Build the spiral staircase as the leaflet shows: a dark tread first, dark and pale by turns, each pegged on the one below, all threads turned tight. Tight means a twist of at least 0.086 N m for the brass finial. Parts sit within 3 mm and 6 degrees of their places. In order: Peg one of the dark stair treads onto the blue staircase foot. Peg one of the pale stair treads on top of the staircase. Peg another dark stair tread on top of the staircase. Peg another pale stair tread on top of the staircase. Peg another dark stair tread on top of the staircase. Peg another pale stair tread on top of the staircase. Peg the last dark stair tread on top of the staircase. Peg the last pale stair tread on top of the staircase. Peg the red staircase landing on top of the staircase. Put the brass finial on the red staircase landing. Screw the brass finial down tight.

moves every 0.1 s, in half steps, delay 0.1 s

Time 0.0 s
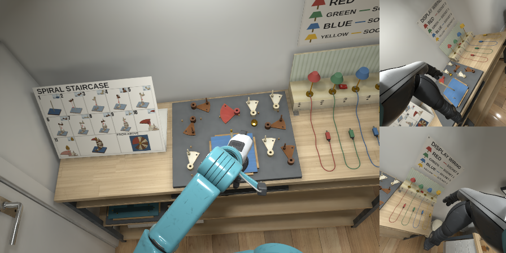C560 R603681351500600500531500595096t515488623i521606624m504606625e661644294 L506707341501600500469500405096t515512623i521394624m504394625e450683268

hold
B502501504
B506504514
B511508528
B515513541
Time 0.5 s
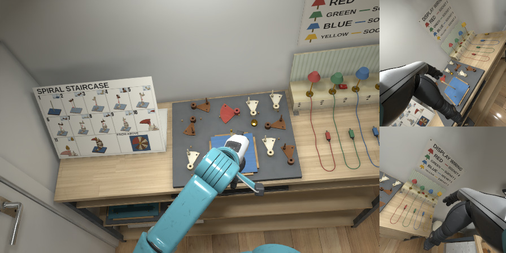C560 R598681355500600500527500596096t515488623i521606624m504606625e657644301 L500707341500600500474500404096t515512623i521394624m504394625e448683266

B520517552
B523519560
B525521567
B526522570
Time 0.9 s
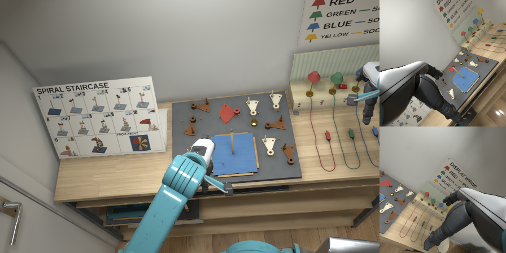C560 R570681370500600500509500600096t515488623i521606624m504606625e639644328 L477707339501600500492500400096t515512623i521394624m504394625e440683255

B527523571
B526522569
B524520565
B521518557
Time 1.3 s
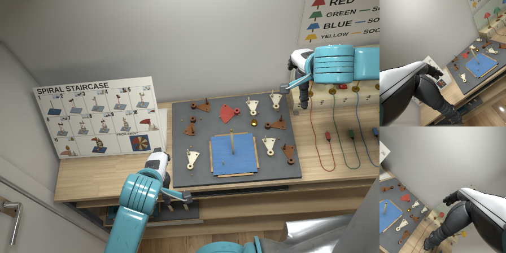C560 R535681382500600500487500599096t515488623i521606624m504606625e611644355 L451707331501600500513500401096t515512623i521394624m504394625e433683241

B518515547
B514511536
B509507524
hold
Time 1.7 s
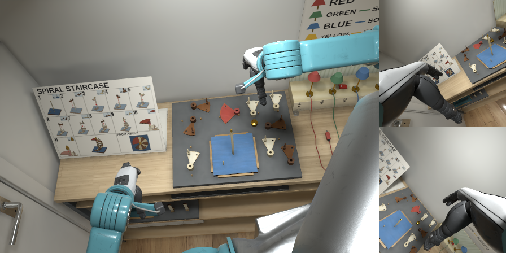C560 R515681384500600500476500597096t515488623i521606624m504606625e594644367 L437707324501600500525500403096t515512623i521394624m504394625e430683232

hold
hold
hold
hold
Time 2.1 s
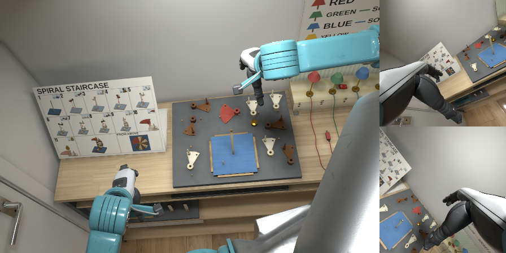C560 R516681384500600500476500597096t515488623i521606624m504606625e594644367 L438707323501600500525500403096t515512623i521394624m504394625e430683232

hold
hold
hold
R500502500 L500502500
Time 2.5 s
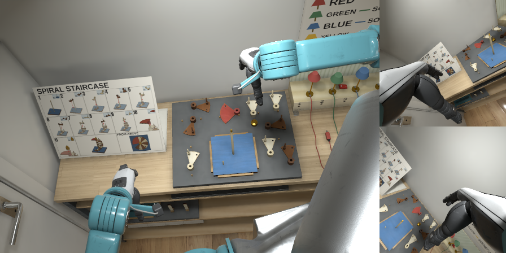C560 R515681384500600500476500597096t515488623i521606624m504606625e594644367 L438707323501600500525500403096t515512623i521394624m504394625e430683232

R498510500e498522500 L500510500e502512502
R500520500e496546500 L500520500e504526502
R500530500e494560500 L500530500e504536504
R500538502e494564502 L500538502e504544502
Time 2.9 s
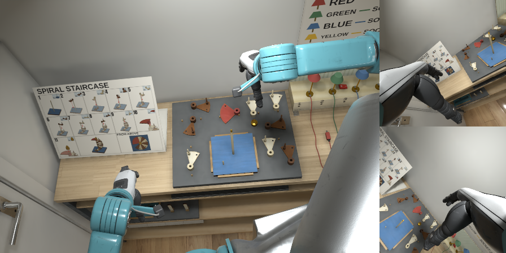C560 R515685384500600500476500597096t515488623i521606624m504606625e593652367 L438711323501600500525500403096t515512623i521394624m504394625e431688233

R500550502e494570502 L500548500e506550502
R500558500e494576502 L498556500e508552500
R500554500e494572502 L498556502498500500500e504550502
R500546500e494562502 L498550502e500544506
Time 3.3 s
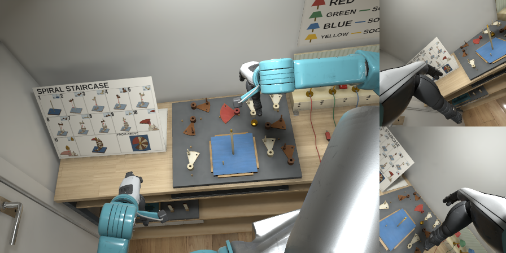C560 R515695384500600500476500597096t515488623i521606624m504606625e592664368 L438721324501600500525500403096t515512623i521394624m504394625e432696232

R498540500e494556504 L500548502498500498500e498540504
R500542500e494558504 L500548502498500498500e498542504
R500544500e494560504 L500550502496500500500e498542506
R500546500e494558504 L500552504e500542506
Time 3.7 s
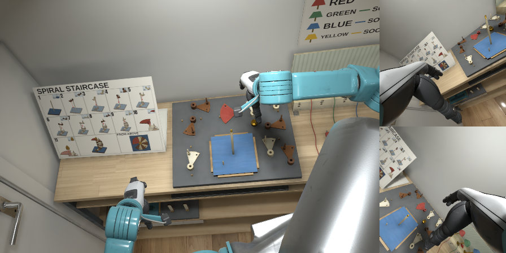C560 R515706384500600500476500597096t515488623i521606624m504606625e591680369 L438733324501600497525497403096t515512623i521394624m504394625e432708234

R500542500e494554504 L498548504498500500500e498540504
R500542500e492556504 L498548502498500498500e498540504
R500542500e492558504 L500550502496500498500e498540504
R500540502e492554504 L500548502e498538506
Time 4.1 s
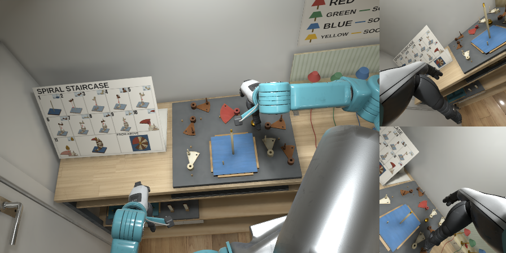C560 R515715384500600500476500597096t515488623i521606624m504606625e589692369 L438744325502600495525495403096t515512623i521394624m504394625e432717235

R500540500e492552506 L498546502498500500500e498538506
R500542500e492558506 L498550502496500500500e498540506
R498544500e490560504 L500554504496500498500e498540508
R500542500e490558504 L500552504496500498500e498540506
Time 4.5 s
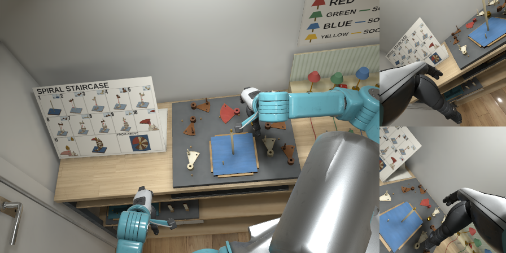C560 R515724384500600500476500597096t515488623i521606624m504606625e588705371 L437755325503600493525492403096t515512623i521394624m504394625e431725236

R500540500e492556506 L500550502e498540506
R500540500e492550508 L500550502496500500500e498540506
R500538500e497538512 L498548502496500498500e496538508
R500530498e497528516 L498538502e494536508
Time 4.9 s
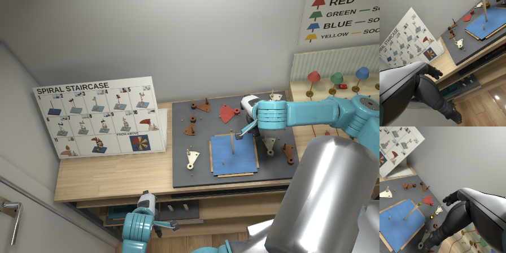C560 R515733384500600500476500597096t515488623i521606624m504606625e586715373 L437766326503599490525489404096t515512623i521394624m504394625e431734237

R502520498e497520514 L500526502498500500500e496528506
Re498506508 Le498514504
L500502500
hold
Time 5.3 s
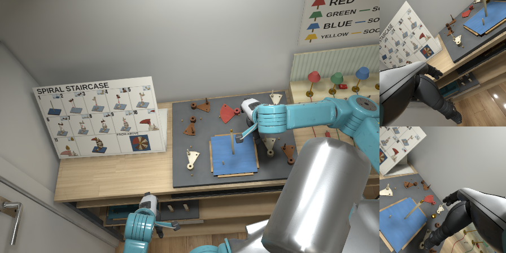C560 R515735384500600500476500597096t515488623i521606624m504606625e586717375 L437769326503599489525489404096t515512623i521394624m504394625e430737238

hold
hold
hold
Li499500500m500504500
Li498500500m500524497
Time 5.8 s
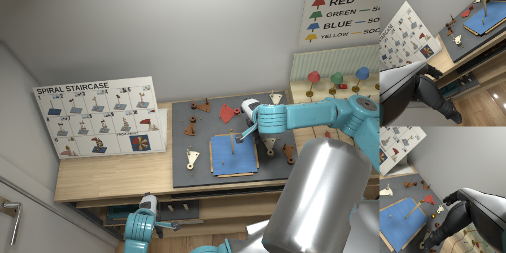C560 R515735384500600500476500597096t515488623i521606624m504606625e586717374 L437769326503599489525489404096t515512623i521394624m504394625e430737238

Li496500500m501551480
Li495500500m502556456
Lm502537456
Lm501514471
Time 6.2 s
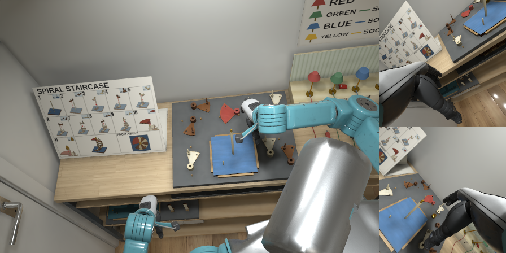C560 R515735384500600500476500597096t515488623i521606624m504606625e586717374 L437769326503599489525489404075t515512623i517395624m505450596e430737238

hold
Lm500501494
L500500502t500499501i500503501
R514494507e518488507 L505500518500496498500t500493501i500508501
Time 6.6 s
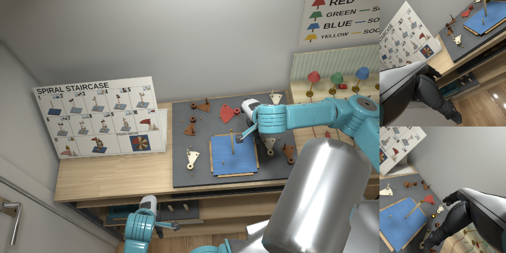C560 R515735384500600500476500597096t515488623i521606624m504606625e586717374 L437769326503599489525489404071t515512623i516396624m506456576e430737238

R535484515e541474514 L512498542502492494500t500488502i500513501
R561476527e569456517 L519496571506486492500t500486501
R582468535e597438516 L524496593510480492500t500489501
R594462540e614426507 L528494605512478490500i500506499e488532607
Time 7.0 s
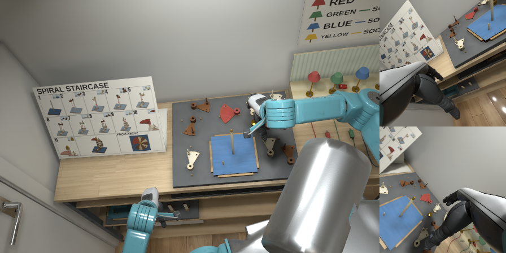C560 R525731388500600500476500597096t515488623i521606624m504606625e600708378 L440768337508599492532490406051t515499626i516410626m506456574e423738253

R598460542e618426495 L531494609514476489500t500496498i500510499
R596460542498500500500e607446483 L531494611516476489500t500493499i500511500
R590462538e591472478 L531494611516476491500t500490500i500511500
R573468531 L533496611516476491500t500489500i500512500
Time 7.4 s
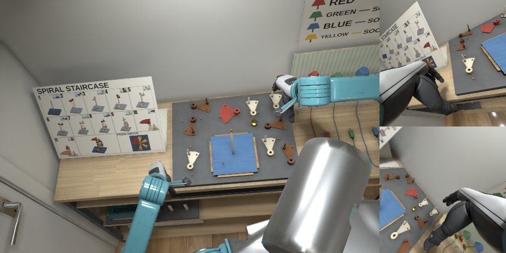C560 R545723397500600500476500597096t515488623i521606624m504606625e623697375 L447767361516599503547495412039t515492624i516420625m506456574e428748277

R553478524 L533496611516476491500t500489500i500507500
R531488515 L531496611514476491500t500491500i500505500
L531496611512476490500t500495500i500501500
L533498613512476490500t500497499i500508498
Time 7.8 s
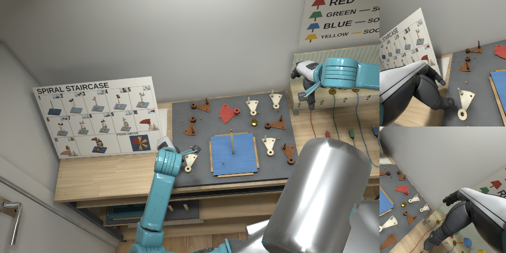C560 R555719401500600500476500597096t515488623i521606624m504606625e630696373 L453766382520597514560499420024t515481625i516429626m506456574e437753293

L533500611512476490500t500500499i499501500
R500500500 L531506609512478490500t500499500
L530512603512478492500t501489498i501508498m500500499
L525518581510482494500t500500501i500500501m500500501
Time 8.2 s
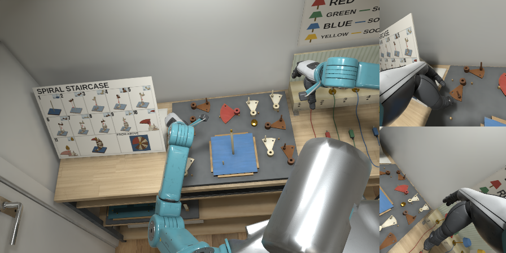C560 R555719401500600500476500597096t515488623i521606624m504606625e630696373 L461766409525593526574499433020t515478624i515431625m506457574e453751316

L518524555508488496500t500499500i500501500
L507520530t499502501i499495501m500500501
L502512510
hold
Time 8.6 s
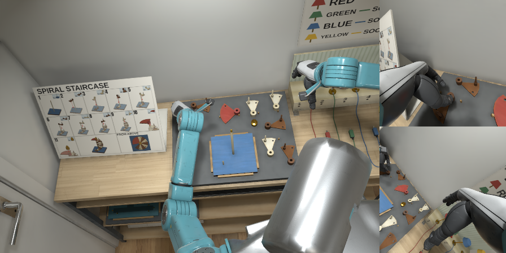C560 R555719401500600500476500597096t515488623i521606624m504606625e630696373 L464769420525592531579500438016t515476624i515432625m506457575e458750321

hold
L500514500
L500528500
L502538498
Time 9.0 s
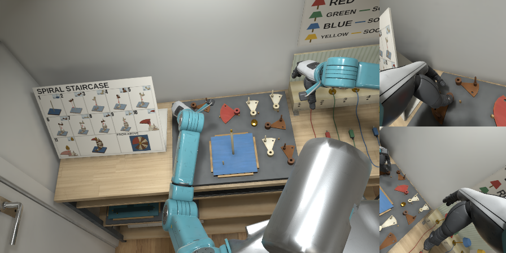C560 R555719401500600500476500597096t515488623i521606624m504606625e630696373 L464771420525591532579500438016t515475624i515431625m506457575e459751320

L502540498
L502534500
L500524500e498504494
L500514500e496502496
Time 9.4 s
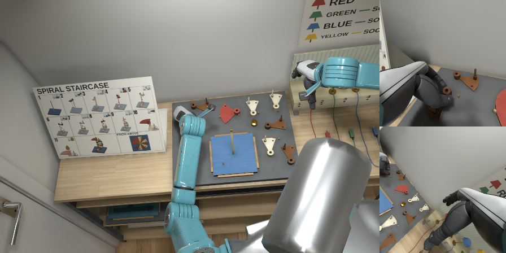C560 R555719401500600500476500597096t515488623i521606624m504606625e630696373 L464779420525591532579500438016t515475624i515431625m506457575e459753318

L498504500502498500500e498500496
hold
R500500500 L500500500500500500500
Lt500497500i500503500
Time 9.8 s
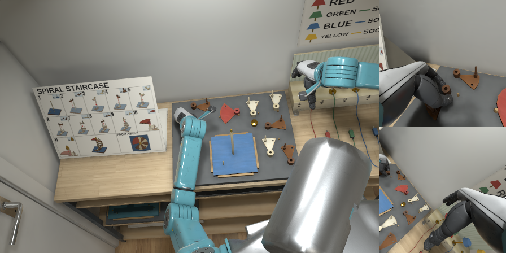C560 R555719401500600500476500597096t515488623i521606624m504606625e630696373 L464780420525591532579500439016t515475624i515431625m506457575e459753318

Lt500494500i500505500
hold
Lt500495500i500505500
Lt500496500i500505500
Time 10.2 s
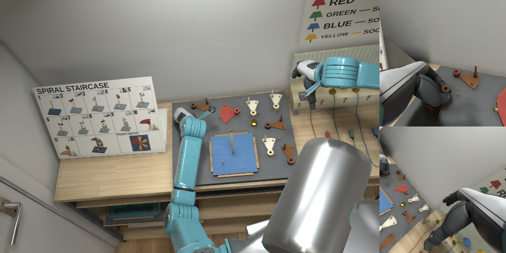C560 R555719401500600500476500597096t515488623i521606624m504606625e630696373 L464780420525591532579500439008t515469624i515436626m506457575e459753318

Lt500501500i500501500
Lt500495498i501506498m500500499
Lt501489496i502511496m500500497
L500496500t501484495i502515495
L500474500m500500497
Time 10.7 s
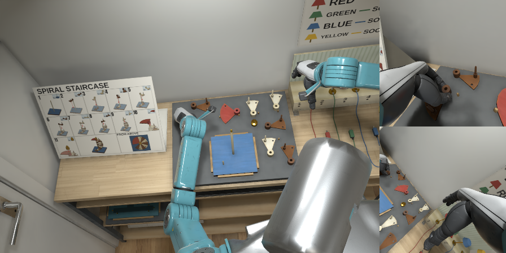C560 R555719401500600500476500597096t515488623i521606624m504606625e630696373 L464780420525591532579500439007t515469624i516438625m506457574e459753318

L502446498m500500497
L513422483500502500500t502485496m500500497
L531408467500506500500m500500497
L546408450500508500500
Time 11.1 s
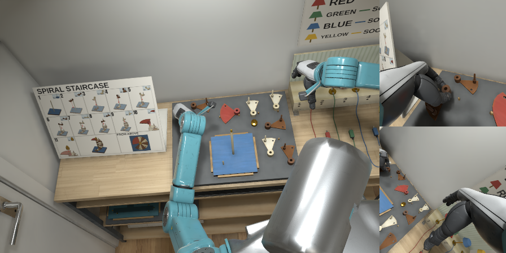C560 R555719401500600500476500597096t515488623i521606624m504606625e630696373 L465770419525591532579500438006t515468624i515438625m506456570e458751319

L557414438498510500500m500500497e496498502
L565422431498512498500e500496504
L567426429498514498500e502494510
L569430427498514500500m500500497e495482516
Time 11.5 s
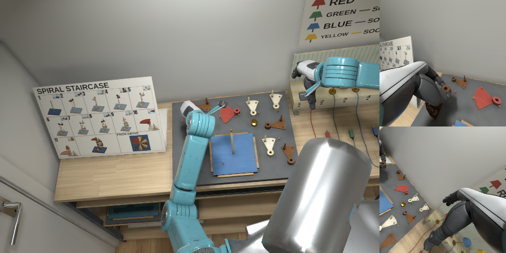C560 R555719401500600500476500597096t515488623i521606624m504606625e630696373 L479749404528591531573500432006t515468624i515438625m506456566e458750320

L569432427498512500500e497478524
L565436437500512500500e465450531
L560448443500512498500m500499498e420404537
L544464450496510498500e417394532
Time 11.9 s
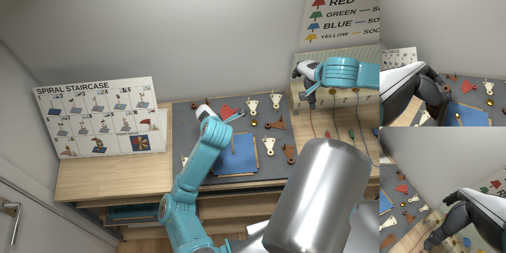C560 R555719401500600500476500597096t515488623i521606624m504606625e630696373 L493735390530591529567502426006t515468624i515438625m507456564e449739326

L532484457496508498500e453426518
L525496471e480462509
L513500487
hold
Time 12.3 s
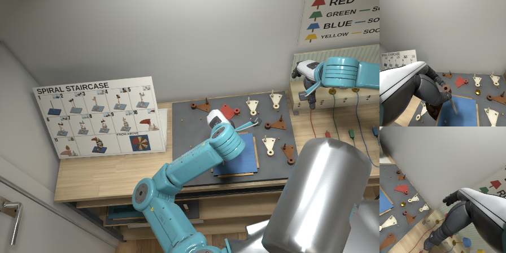C560 R555719401500600500476500597096t515488623i521606624m504606625e630696373 L499732382531591527564501423006t515468624i515438625m507455563e443729329

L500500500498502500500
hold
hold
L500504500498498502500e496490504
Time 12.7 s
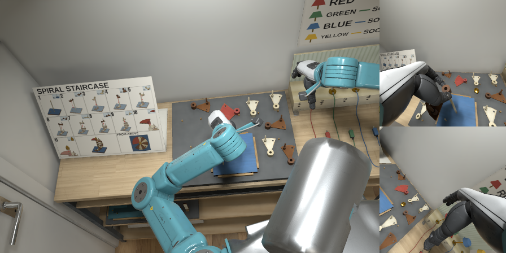C560 R555719401500600500476500597096t515488623i521606624m504606625e630696373 L500732382532591526563500422006t515468624i515438625m507455563e443729329

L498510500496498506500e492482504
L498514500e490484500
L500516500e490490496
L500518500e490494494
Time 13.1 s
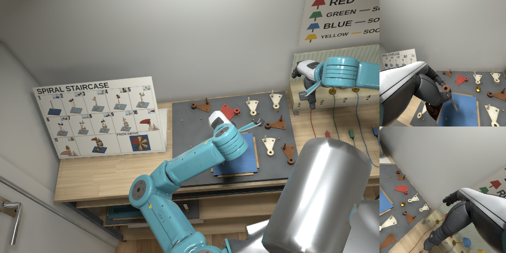C560 R555719401500600500476500597096t515488623i521606624m504606625e630696373 L499733382529593525564501423006t515468624i515438625m507455563e442726329

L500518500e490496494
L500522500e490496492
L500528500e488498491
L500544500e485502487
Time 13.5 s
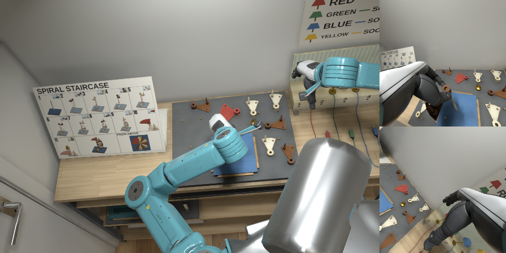C560 R555719401500600500476500597096t515488623i521606624m504606625e630696373 L499738382529593525564501423006t515468624i515438625m507455563e439725327

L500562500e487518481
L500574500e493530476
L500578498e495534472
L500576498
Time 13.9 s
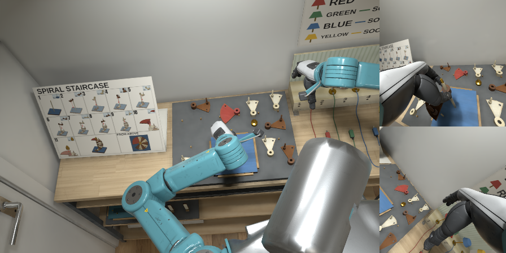C560 R555719401500600500476500597096t515488623i521606624m504606625e630696373 L499752382529593524564500423006t515468624i515438625m507455563e437730323

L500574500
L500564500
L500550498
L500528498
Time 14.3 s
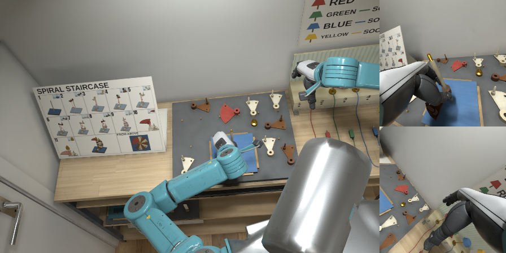C560 R555719401500600500476500597096t515488623i521606624m504606625e630696373 L499767382529593524564500423006t516468624i515438625m507455563e437736318

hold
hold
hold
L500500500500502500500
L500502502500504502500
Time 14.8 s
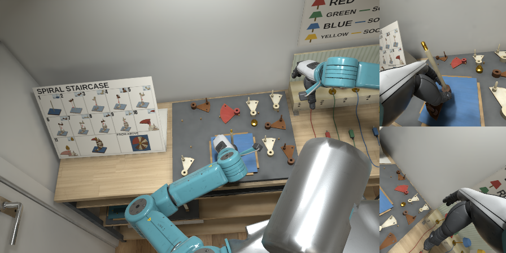C560 R555719401500600500476500597096t515488623i521606624m504606625e630696373 L499769382529593525564501423006t516468624i515438625m507455563e437737317

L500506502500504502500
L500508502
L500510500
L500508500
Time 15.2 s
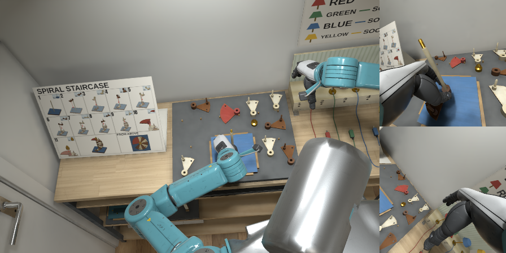C560 R555719401500600500476500597096t515488623i521606624m504606625e630696373 L499771382528593524562501422006t516468624i515438625m507455563e437737317

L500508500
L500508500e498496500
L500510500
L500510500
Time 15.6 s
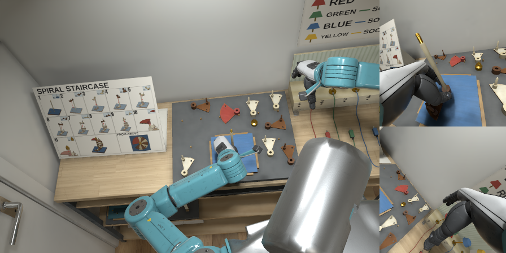C560 R555719401500600500476500597096t515488623i521606624m504606625e630696373 L499772382529593524562501422006t516468624i515438625m507455563e436737317

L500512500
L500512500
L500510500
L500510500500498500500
